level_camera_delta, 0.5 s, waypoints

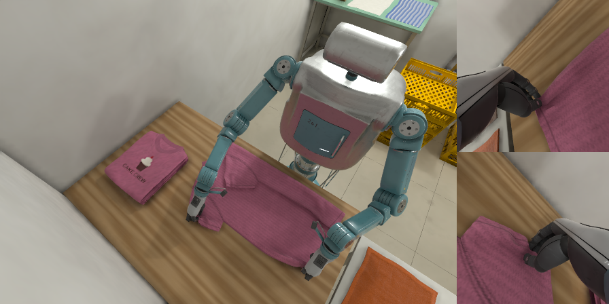R -137 1050 362, 0 100 0, -61 0 -79, 10, tips 16 38 121, 21 61 124, 4 65 124. L 309 1028 142, 1 100 1, 61 -1 79, 0, tips 18 -42 122, 22 -56 125, 4 -54 123. Base. Camera 1864, 0 83 56, 100 0 0

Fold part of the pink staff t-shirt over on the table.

R503504505501500500490t500507499i500494499m500496500 L500501500499500500500t501481491i498516493m501504498 B500500500
